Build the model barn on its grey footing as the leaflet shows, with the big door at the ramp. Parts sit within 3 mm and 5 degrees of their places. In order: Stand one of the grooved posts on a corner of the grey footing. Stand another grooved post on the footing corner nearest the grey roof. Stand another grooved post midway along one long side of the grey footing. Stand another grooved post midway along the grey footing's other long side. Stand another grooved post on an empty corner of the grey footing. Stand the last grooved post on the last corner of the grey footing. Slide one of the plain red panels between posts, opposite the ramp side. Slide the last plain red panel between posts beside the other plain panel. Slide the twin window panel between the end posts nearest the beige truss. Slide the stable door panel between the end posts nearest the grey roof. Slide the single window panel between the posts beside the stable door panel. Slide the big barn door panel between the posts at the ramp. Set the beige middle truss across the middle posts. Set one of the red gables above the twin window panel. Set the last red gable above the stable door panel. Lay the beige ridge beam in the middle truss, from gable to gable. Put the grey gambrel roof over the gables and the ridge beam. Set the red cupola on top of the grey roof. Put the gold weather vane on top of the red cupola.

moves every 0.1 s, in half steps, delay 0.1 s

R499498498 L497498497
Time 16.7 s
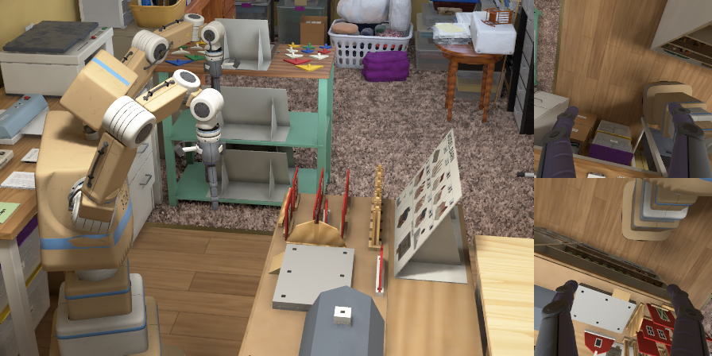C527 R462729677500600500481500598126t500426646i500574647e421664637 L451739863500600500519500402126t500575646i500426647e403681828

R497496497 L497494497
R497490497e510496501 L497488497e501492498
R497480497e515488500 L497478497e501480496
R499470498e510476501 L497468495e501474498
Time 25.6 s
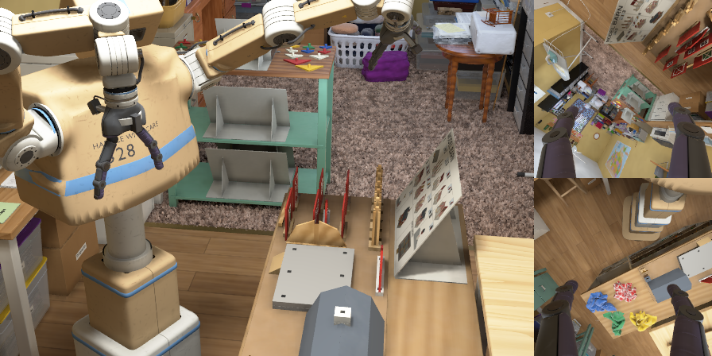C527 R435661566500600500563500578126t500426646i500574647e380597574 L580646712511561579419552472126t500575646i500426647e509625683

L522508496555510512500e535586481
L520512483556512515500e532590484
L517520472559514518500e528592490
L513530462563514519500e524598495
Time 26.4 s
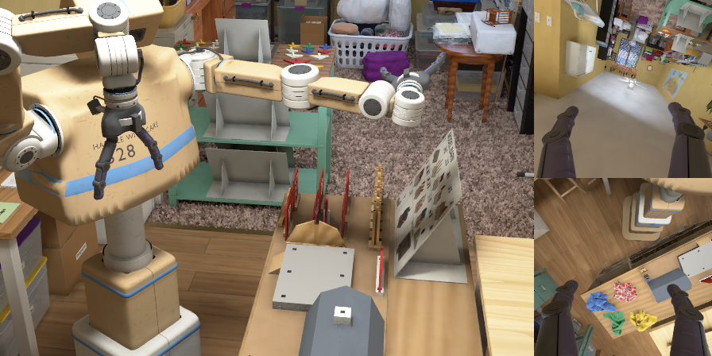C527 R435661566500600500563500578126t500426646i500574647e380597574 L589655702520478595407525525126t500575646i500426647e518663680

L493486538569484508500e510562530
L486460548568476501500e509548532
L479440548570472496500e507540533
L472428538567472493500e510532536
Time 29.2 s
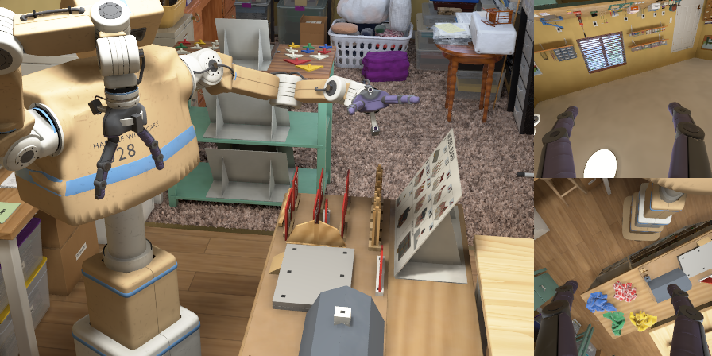C527 R435661566500600500563500578126t500426646i500574647e380597574 L565659648514476404598487517126t500575646i500426647e510690752

L570448525538466478500
L560444538538470470500
L544442548539476461500
L525448549538486455500
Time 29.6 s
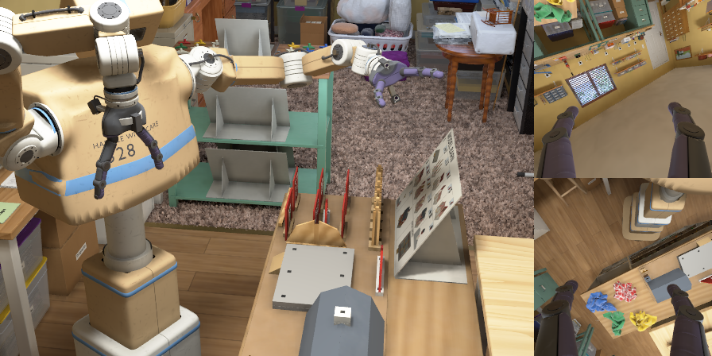C527 R435661566500600500563500578126t500426646i500574647e380597573 L580650654533499406587462531126t500575646i500426647e516675753

L505460541538496455500
L490482526539508461500
L484516499536518475500e512460481
L481550472531522493500e517468470
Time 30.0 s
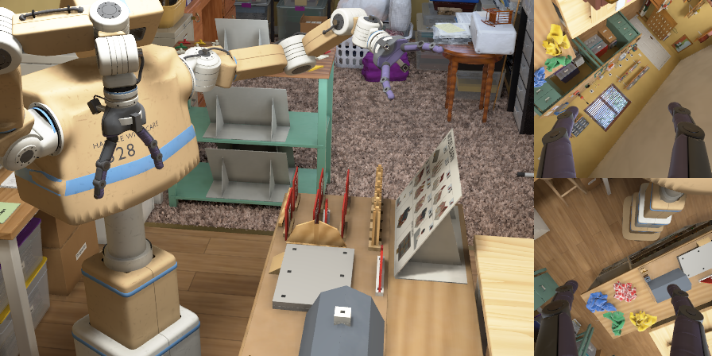C527 R435661566500600500563500578126t500426646i500574647e380597573 L581646661534515407571431515126t500575646i500426647e517664753

L480570454528520510500e524476455
L477582445527518521500e525476445
Re504500499 L477580450528516525500e523470442
L478574460529510523500e518468447
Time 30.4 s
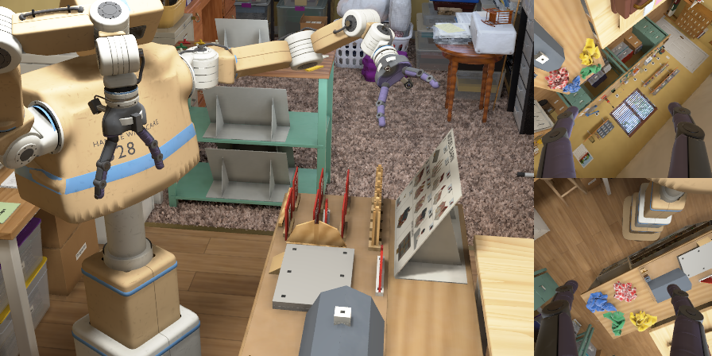C527 R435661566500600500563500578126t500426646i500574647e380596573 L577662651517536408577437490126t500575646i500426647e521658745

L479566471529506521500e515468444
L484554483528504519500e511464447
L488548492529502515500e508464450
L493538502528498510500e504460451
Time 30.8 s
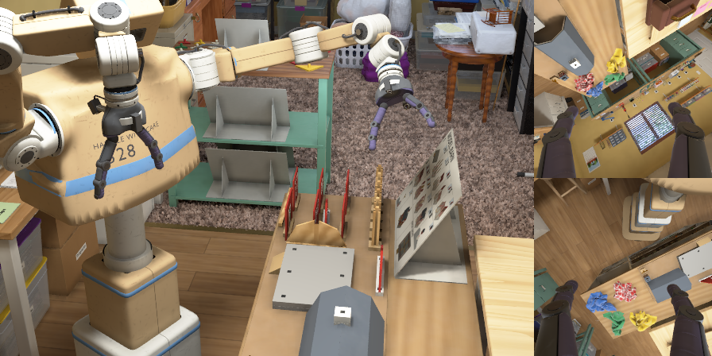C527 R435661566500600500563500578126t500426646i500574647e380597574 L574679646505558419585455473126t500575646i500426647e524649732

L498532514529496509500e500460456
L501530525529492509500e499466462
L504530537529490507500e498470466
L505534545530490505500e497474468
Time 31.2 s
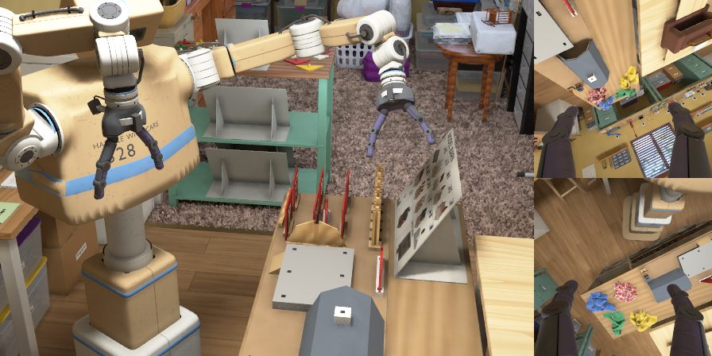C527 R435661566500600500563500578126t500426646i500574647e380597573 L575686651504572431589466469126t500575646i500426647e524643727

L506538556532488505500e496476470
L504542566534486506500e497482474
L502542570532486505500e499490483
L500546577532488505500e500494485
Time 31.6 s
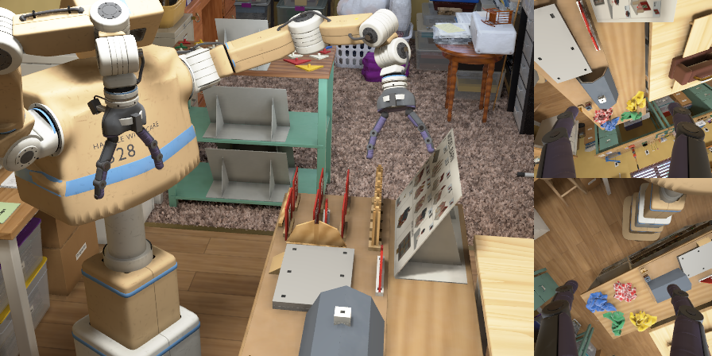C527 R435661566500600500563500578126t500426646i500574647e380597574 L577695664506586450593477471126t500575646i500426647e523639723

L495544580531488507500
L491542579531488507500
L489540578531488507500
L489534574527488506500
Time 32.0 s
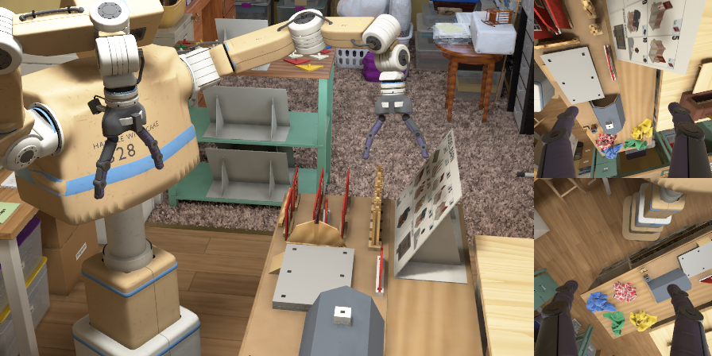C527 R435661566500600500563500578126t500426646i500574647e380597573 L577706682504596471596488475126t500575646i500426647e523638722

L488528569525490507500
L485524564523492507500e501500490
L485520558522492504500
L485514550518494503500
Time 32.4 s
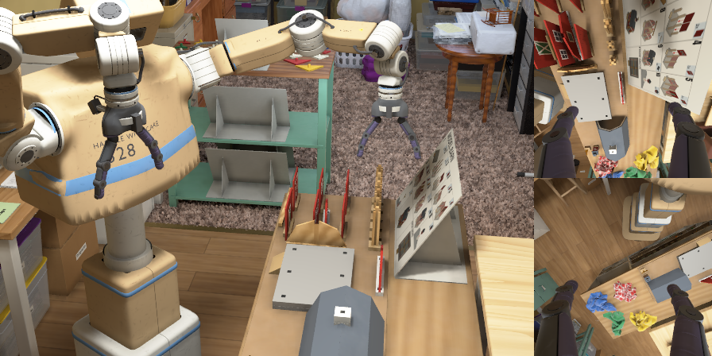C527 R435661566500600500563500578126t500426646i500574647e380597573 L576712697501599488598497481126t500575646i500426647e524639722

L486510542515494505500
L488506532512496503500
L489504522508496502500
L491502516506498502500
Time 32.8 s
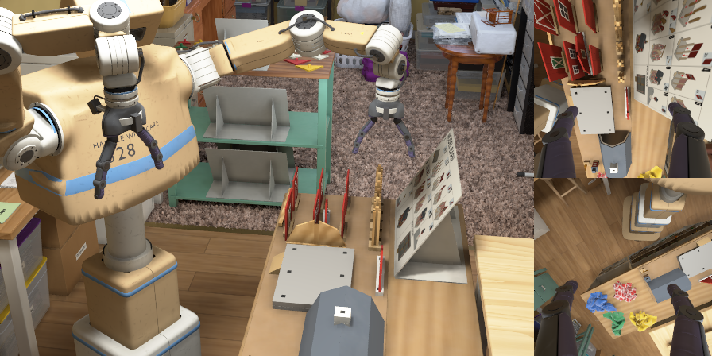C527 R435661566500600500563500578126t500426646i500574647e380597573 L574715706499600498599501485126t500575646i500426647e524640723

hold
hold
hold
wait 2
L492496500
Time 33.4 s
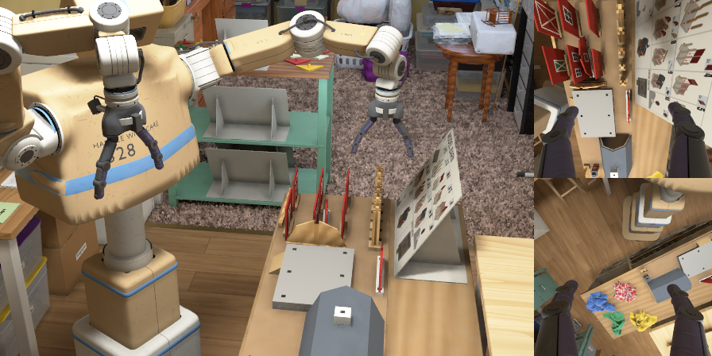C527 R435661566500600500563500578126t500426646i500574647e380597573 L574715707498600500599502485126t500575646i500426647e524640722

L490494499
hold
hold
L494506500t500498500i500502500
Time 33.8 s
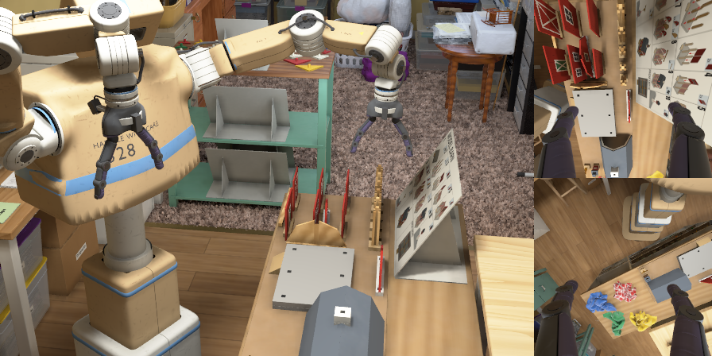C527 R435661566500600500563500578126t500426646i500574647e380597573 L573715707498600500599502485126t500575646i500426647e524639723

L494516500t500488500i500512500
L494522500t500488500i500512500
L496522499t500490500i500511500
L496522501t500493500i500511500
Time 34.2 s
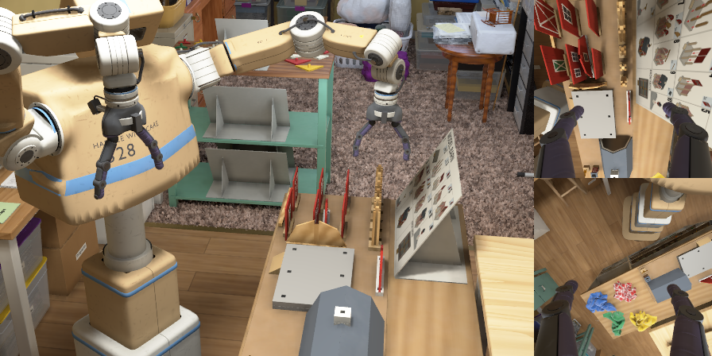C527 R435661566500600500563500578126t500426646i500574647e380597573 L573718707498600500599502485111t500564646i500436647e524641725

L496524501t500495500i500511500
L494530500t500495500i500511500
L494534498t500494500i500511500
L496536501t500493500i500511500
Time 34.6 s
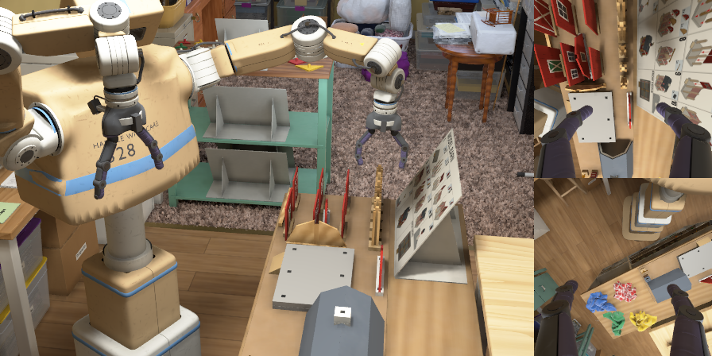C527 R435661566500600500563500578126t500426646i500574647e380597573 L573725707498600500599502485091t500556646i500449647e525644726

L496538501t500492500i500511500
L496536501t500492500i500512500
L496536501t500492500i500505500
L496536499501498498500t500492500i500505500
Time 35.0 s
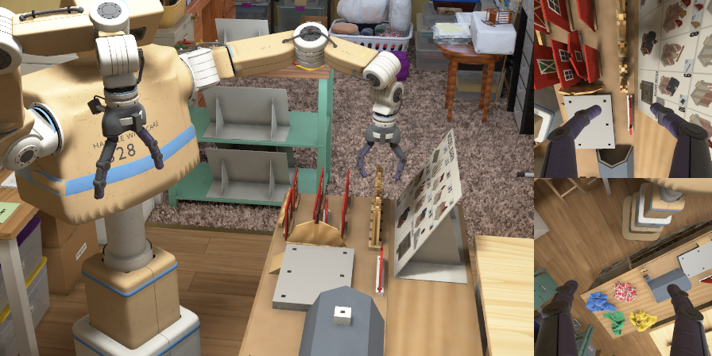C527 R435661566500600500563500578126t500426646i500574647e380597573 L573734708498600500599502485068t500547646i500462647e525649726

L496536499t500492500i500504500
L496536501t500500499i500502499
L496534501t500494499i500513498
L496528501t500495500i500501500
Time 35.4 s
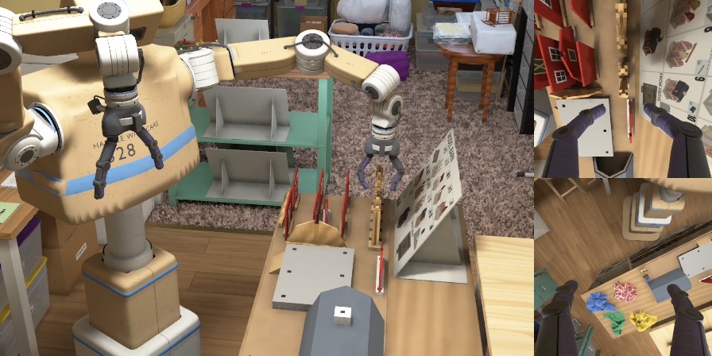C527 R435661566500600500563500578126t500426646i500574647e380597573 L573743708498600501599502486055t500539646i500467647e526654726

L496522499
L496518499t500497500
L496516501
L496516501
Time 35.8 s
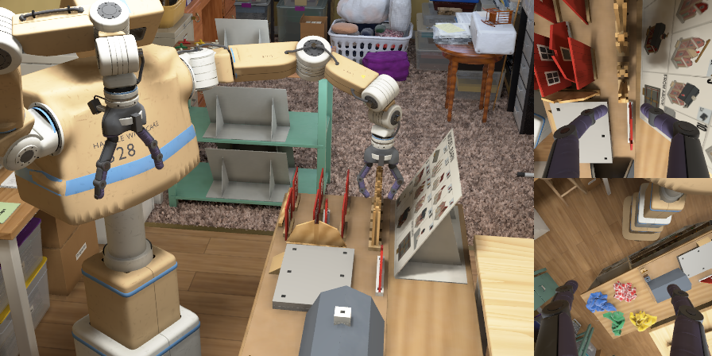C527 R435661566500600500563500578126t500426646i500574647e380597573 L573749708498600501599502486048t500534646i500469647e526657725

L496514501
hold
hold
L496496499
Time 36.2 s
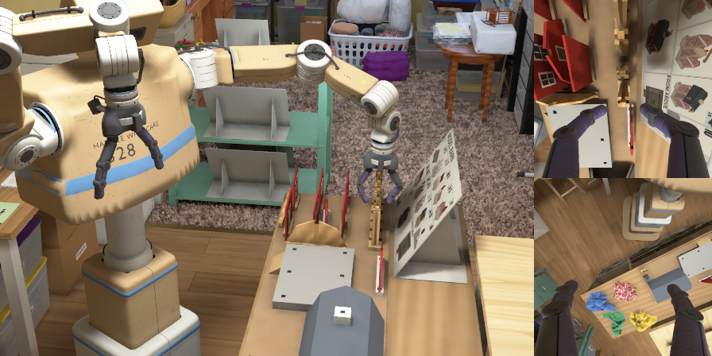C527 R435661566500600500563500578126t500426646i500574647e380597573 L573752708498600501599502486048t500533646i500469647e526659725

hold
L496500501t500495500i500505500
L496512501
L496528501t500495500i500505500e502530486
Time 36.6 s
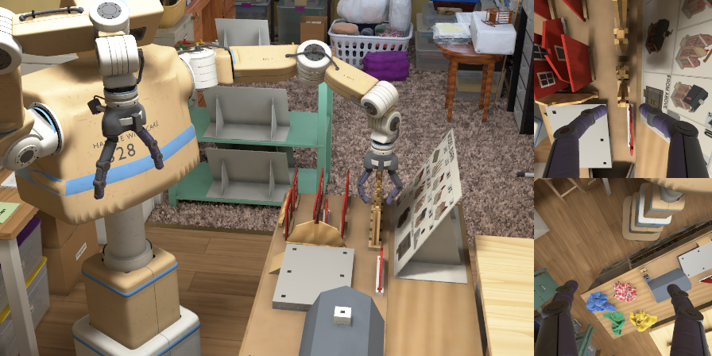C527 R435661566500600500563500578126t500426646i500574647e380597573 L573753708498600501599502486043t500530646i500471647e526660725

L496536499t500495500i500505500e501538482
L496538501t500495500i500505500
L496536499t500495500i500505500
L494530498t500495500i500505500
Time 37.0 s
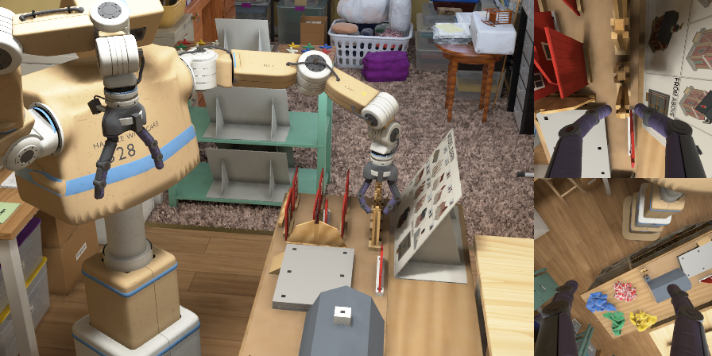C527 R435661566500600500563500578126t500426646i500574647e380597573 L573761708498600501599502486031t500524646i500477647e527666722

L496514501t500495500i500505500
L496502501t500495500i500505500
Lt500495500i500505500
Lt500495500i500505500
